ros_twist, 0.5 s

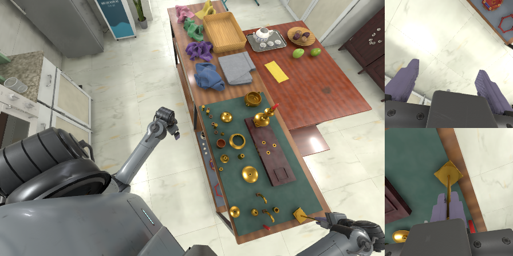R 523 -493 167, 0 0 -100, -67 -74 0, 8. L 317 338 165, 0 0 -100, 0 -100 0, 94. Base. Camera 199 40 976, 25 26 -93, 72 -70 0

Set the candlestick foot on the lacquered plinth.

right_twist: {linear: {x: 0.087, y: 0.159, z: 0.048}, angular: {x: -0.01, y: 0.01, z: -0.25}}
right_gripper: {position: 0.000}
left_twist: {linear: {x: 0.000, y: 0.000, z: 0.000}, angular: {x: 0.00, y: 0.00, z: 0.00}}
left_gripper: {position: 0.094}
cmd_vel: {linear: {x: 0.000, y: 0.000}, angular: {z: 0.000}}
